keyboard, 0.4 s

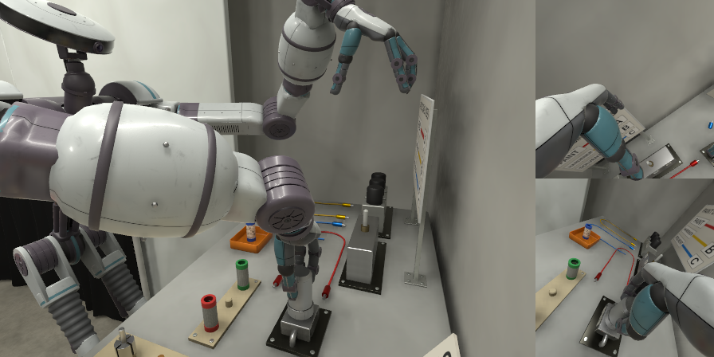R 43 360 501, 0 100 0, 44 0 90, 38, tips 20 28 153, 30 85 154, 5 87 154. L 218 1 669, 0 100 0, -88 0 47, 119, tips 22 14 152, 30 -130 154, 6 -130 154. Base. Camera 1334, -1 29 96, 100 4 0

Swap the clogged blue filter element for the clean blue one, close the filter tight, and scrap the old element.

R> f1 w1 q2 z2 thumb -4 -26 6 index 1 17 4 middle -1 12 4
